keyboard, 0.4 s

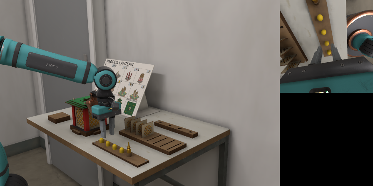R -139 440 1091, 0 100 0, -74 0 -68, 29. Camera 502, -1 25 97, 100 2 0

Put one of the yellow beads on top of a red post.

> a1 f4
